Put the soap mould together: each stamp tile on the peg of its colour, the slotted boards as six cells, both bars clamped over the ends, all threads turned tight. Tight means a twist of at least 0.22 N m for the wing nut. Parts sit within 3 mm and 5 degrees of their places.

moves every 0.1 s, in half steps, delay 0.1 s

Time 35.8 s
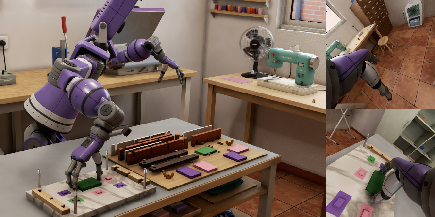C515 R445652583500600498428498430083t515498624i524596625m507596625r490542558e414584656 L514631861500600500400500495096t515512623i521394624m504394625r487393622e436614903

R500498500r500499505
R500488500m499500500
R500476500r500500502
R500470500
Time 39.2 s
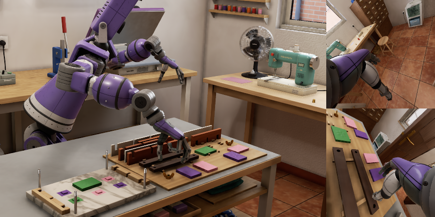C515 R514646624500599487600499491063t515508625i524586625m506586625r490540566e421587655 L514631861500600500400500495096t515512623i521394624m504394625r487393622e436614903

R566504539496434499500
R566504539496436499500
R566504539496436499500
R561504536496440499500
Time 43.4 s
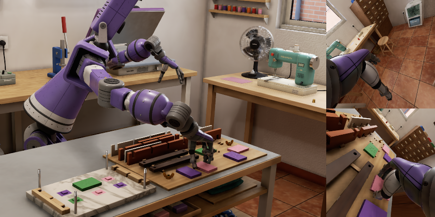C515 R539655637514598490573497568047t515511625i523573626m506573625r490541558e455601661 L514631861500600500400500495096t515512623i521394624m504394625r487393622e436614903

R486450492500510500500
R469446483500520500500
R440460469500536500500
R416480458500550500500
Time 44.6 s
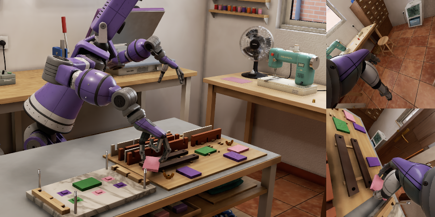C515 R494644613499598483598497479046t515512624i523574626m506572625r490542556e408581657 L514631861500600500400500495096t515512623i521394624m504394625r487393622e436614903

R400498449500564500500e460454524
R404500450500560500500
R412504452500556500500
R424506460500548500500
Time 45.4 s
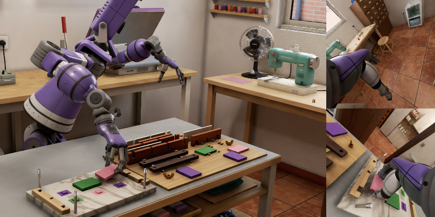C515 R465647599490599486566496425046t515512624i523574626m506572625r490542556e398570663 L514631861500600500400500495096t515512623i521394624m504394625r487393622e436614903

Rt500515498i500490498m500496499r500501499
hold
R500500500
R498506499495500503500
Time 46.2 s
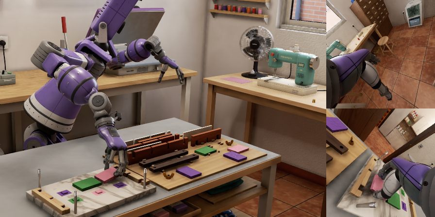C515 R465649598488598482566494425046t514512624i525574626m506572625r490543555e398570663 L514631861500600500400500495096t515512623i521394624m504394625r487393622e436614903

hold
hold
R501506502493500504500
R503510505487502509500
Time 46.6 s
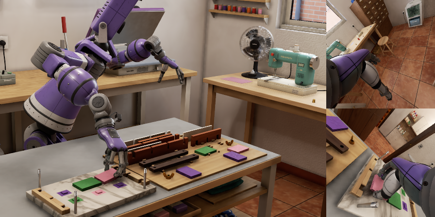C515 R465650598488598482566494425046t515512624i525574626m506572625r490543555e398571663 L514631861500600500400500495096t515512623i521394624m504394625r487393622e436614903

R503512505485502510500t503515499i498490498
R503508505485502510500
R501504502
hold
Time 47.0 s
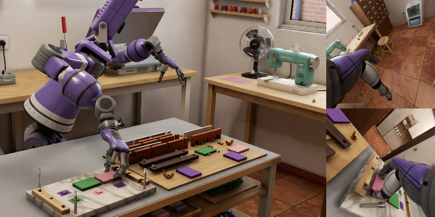C515 R465651599481594471566491425046t515512624i524574626m506572625r490543555e399573662 L514631861500600500400500495096t515512623i521394624m504394625r487393622e436614903

hold
R500504500t501508500i500495499m500498500
R500504500498500499500t499500500i500499500m500500501
Rt500499500i500501500m500501500
Rt500498500i500501500m500502500
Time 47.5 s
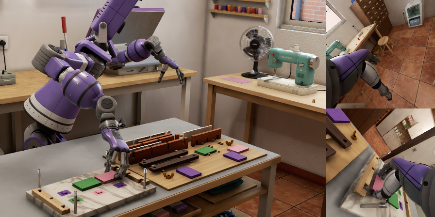C515 R465651599481594471566490425047t514512624i524575626m506572625r490543555e399573662 L514631861500600500400500495096t515512623i521394624m504394625r487393622e436614903

Rt501497500i500502500m500503500
Rt501496500i500502500m500503500
Rt501490500i499511500m500511500r500498504
Rt501487500i500511500m500513500r500499505
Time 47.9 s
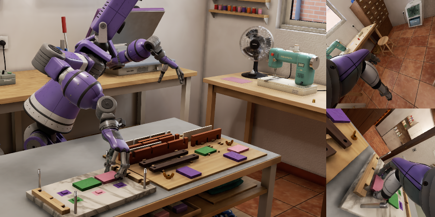C515 R465651599481594471566490425051t514511624i524578626m506576625r490543555e399573662 L514631861500600500400500495096t515512623i521394624m504394625r487393622e436614903

Rt502487500m500510500r500499505
Rt503489499i500503499r500499506
R500494500r500499505
R500474500t504494499r500499504
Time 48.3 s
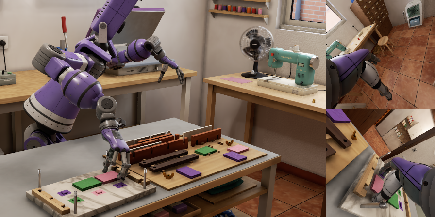C515 R465651599481594471566490425072t513500624i524588625m506587625r490541563e399573662 L514631861500600500400500495096t515512623i521394624m504394625r487393622e436614903

R500448500t501501500
R498422499t499507501r500500501
R509418505502494499500t499509501r500500501e487470517
R528428512504482499500e492478512
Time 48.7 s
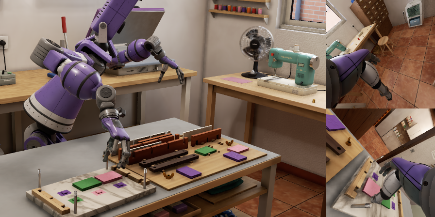C515 R465640599481594470566490425072t516501624i524588625m506587625r490540565e397568664 L514631861500600500400500495096t515512623i521394624m504394625r487393622e436614903

R552456523507464498500
R576494532511448497500
R590520536513438497500
R597532538515434498500e536552469
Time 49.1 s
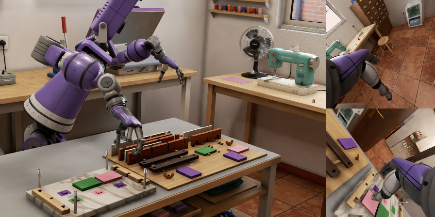C515 R477633604490596473584493446068t515505625i524588625m506587625r490540566e398566665 L514631861500600500400500495096t515512623i521394624m504394625r487393622e436614903

R597532538515434500500
R599532540515432500500
R601532541514432502500
R601530541512432503500
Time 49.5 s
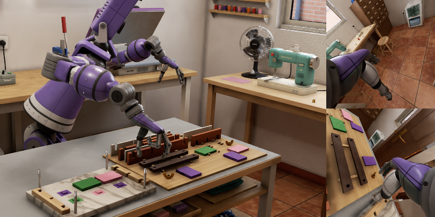C515 R498640613502598481599497490067t515505625i524588625m506587625r490540566e407578658 L514631861500600500400500495096t515512623i521394624m504394625r487393622e436614903

R597530538511436505500
R594528537510438507500
R578524532509448507500
R556518522505462504500
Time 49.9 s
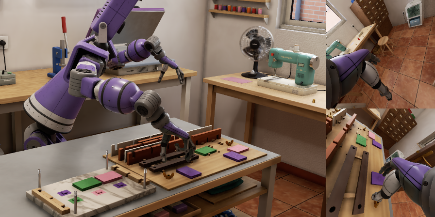C515 R518646621504600491594500535067t515505625i524588625m506587625r490540566e431591655 L514631861500600500400500495096t515512623i521394624m504394625r487393622e436614903

R532510513503478503500
R513504506
hold
R499500498498500499500
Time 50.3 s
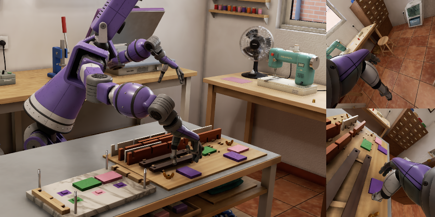C515 R524648624503600494588500547067t515505625i524588625m506587625r490540566e445596657 L514631861500600500400500495096t515512623i521394624m504394625r487393622e436614903

hold
hold
R501512498
R501522496
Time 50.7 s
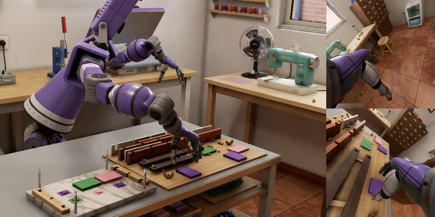C515 R524648624503600493588500548067t515505625i524588625m506587625r490540566e445596657 L514631861500600500400500495096t515512623i521394624m504394625r487393622e436614903

R501530496
R501532498
R502528499
R501520498
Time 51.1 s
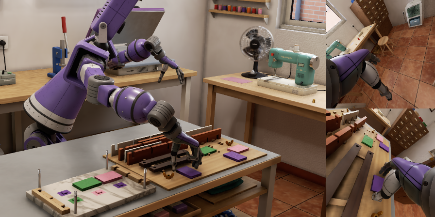C515 R524654623503600493588500547067t515505625i524588625m506587625r490540566e446597657 L514631861500600500400500495096t515512623i521394624m504394625r487393622e436614903

R500512500
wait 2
Ri500499501
R501502498
R501488498i501499501
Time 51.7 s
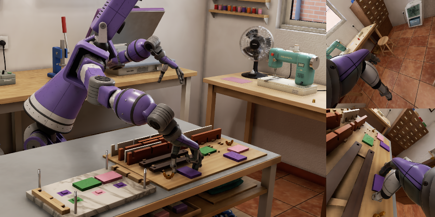C515 R524655623504600494588500547067t515506625i523588625m506587625r490540566e447598657 L514631861500600500400500495096t515512623i521394624m504394625r487393622e436614903

R500472500
R498462499
R498462499i500500499
R500476500
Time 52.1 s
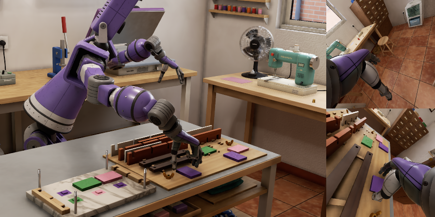C515 R524651623503600493588500548067t515506625i524587626m506587625r490540566e446597657 L514631861500600500400500495096t515512623i521394624m504394625r487393622e436614903

hold
hold
hold
R499500502
R499500504502500501500
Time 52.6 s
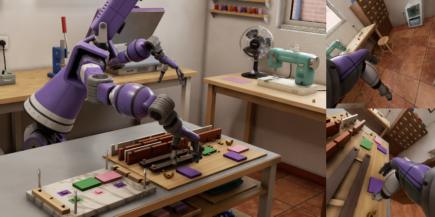C515 R524648623503600493588500548067t515506625i524587625m506587625r490540566e446596657 L514631861500600500400500495096t515512623i521394624m504394625r487393622e436614903

R499500504
hold
hold
hold
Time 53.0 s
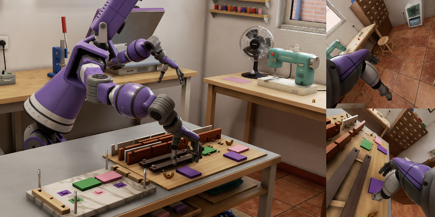C515 R524648624503600494588500548067t515506625i524587625m506587625r490540566e446596657 L514631861500600500400500495096t515512623i521394624m504394625r487393622e436614903

R500512500
R500522500
R501530498
R501530498
R501528498
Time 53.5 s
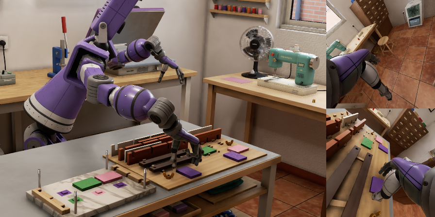C515 R524651623503600494588500547067t515506625i524587625m506587625r490540566e446597657 L514631861500600500400500495096t515512623i521394624m504394625r487393622e436614903

R500520500
R500510500
R500504500
hold
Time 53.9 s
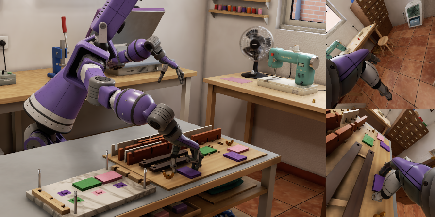C515 R524655623503600494588500547067t515506625i524587625m506587625r490540566e447598657 L514631861500600500400500495096t515512623i521394624m504394625r487393622e436614903

Ri500501501
Rt500502500i500496501m500497500
Rt500504500i500494500m500495500
R498504499t500504500i500496500m500495500
Rt500504500i500496500m500495500
Rt500504500i500495500m500495500
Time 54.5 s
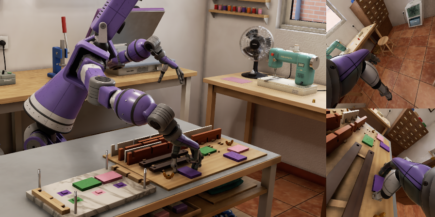C515 R524655624504600495588499548061t515508625i524584625m506583625r490540566e447598658 L514631861500600500400500495096t515512623i521394624m504394625r487393622e436614903

Rt500504500i500495500m500495500
Rt500504500m500499500
Rt500499500i500495500m500501500
hold
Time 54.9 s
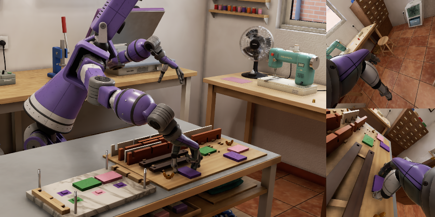C515 R524655624504600495588499547056t515511625i524583625m506580626r490540566e447598657 L514631861500600500400500495096t515512623i521394624m504394625r487393622e436614903

hold
R499502498i500495500
R498500499
Ri500495500
R500502500500500500500i500495500
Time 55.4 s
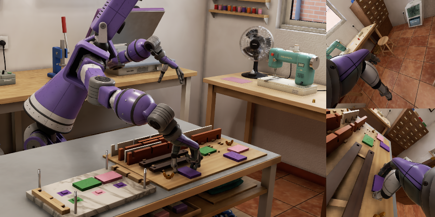C515 R524655624503600494588500548055t515510625i524579626m506581626r490540566e447598657 L514631861500600500400500495096t515512623i521394624m504394625r487393622e436614903

Ri500495500
Ri500494500
Ri500494500
Rt500501500i499498500m500499500
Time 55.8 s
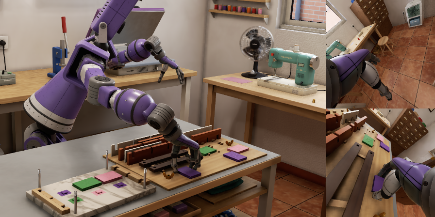C515 R524655624504600495588499548054t515509625i524574626m506581626r490540566e447598657 L514631861500600500400500495096t515512623i521394624m504394625r487393622e436614903

Rt500508500i499497499m500497499r500500499
R499502498t500514499i499495499m500494499r500500497
Rt501516498i499492498m500493498
Rm500494499r500500497
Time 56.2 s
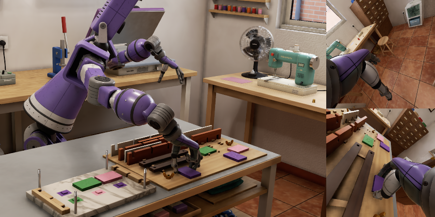C515 R524655624504600495588499548050t515512625i524574626m506579625r490540564e447598658 L514631861500600500400500495096t515512623i521394624m504394625r487393622e436614903

R500498500t501515498i499489498m500492498r500500497
R500482500m500492499
R498462499m500493499r500500497
R495438496500506500500
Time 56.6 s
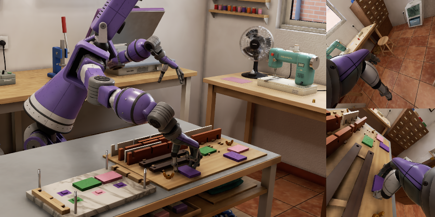C515 R524653623503600495588500548049t515512624i524573625m506578625r490540561e446598657 L514631861500600500400500495096t515512623i521394624m504394625r487393622e436614903

R488424492499514502500r500501497
R471422477497528503500
R453432466496542505500
R440452456498554506500r500501498
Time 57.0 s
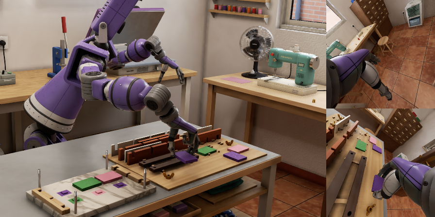C515 R520638620501600493594502534049t515512624i524573625m507578625r490541558e441594656 L514631861500600500400500495096t515512623i521394624m504394625r487393622e436614903

R433468450498562506500e427482492
R432478447498564508500e436488499
R432480447500564508500
R432482447500564508500
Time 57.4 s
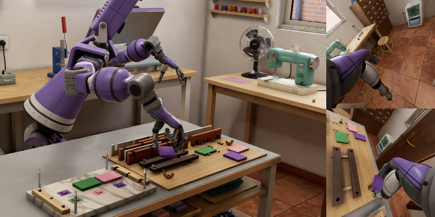C515 R506632610492599493599507491049t515512624i524573625m507578625r490542556e426590655 L514631861500600500400500495096t515512623i521394624m504394625r487393622e436614903

R432482447500566508500
R432480447500566508500
R430482447502564509500
R428488444502566507500
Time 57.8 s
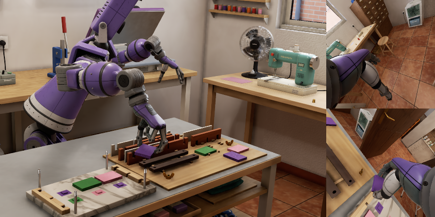C515 R491628599485599499584512448049t515512624i524573625m507578625r490542556e419587655 L514631861500600500400500495096t515512623i521394624m504394625r487393622e436614903

R432500447502564507500
R444526455502552507500
R459552468503538505500
R476572481501522504500
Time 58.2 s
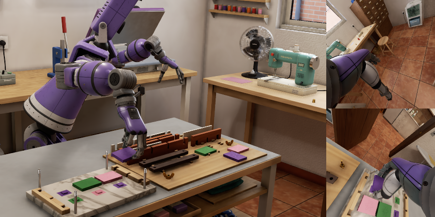C515 R478630589481598508556517419049t515512624i524573625m507578625r490542556e418585655 L514631861500600500400500495096t515512623i521394624m504394625r487393622e436614903

R490576491499510502500
R499564498
R500546500
R501524502
